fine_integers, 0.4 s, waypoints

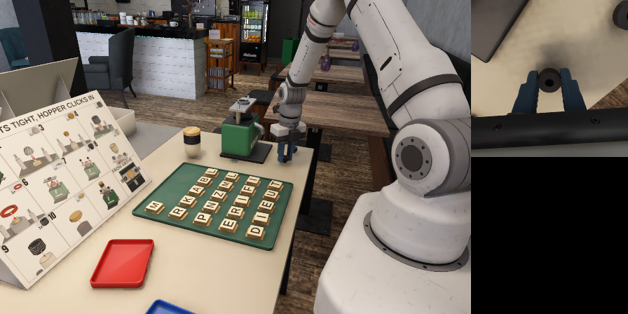R 453 -348 24, 0 0 -100, -52 -85 0, 25. Base. Camera 107 525 500, 47 -75 -46, -84 -54 2
45291,-34825,2389,-30204,8538,-45,2469,0,0,0

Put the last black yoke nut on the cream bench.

45300,-34814,1313,-30238,8476,-79,1454,18,0,0
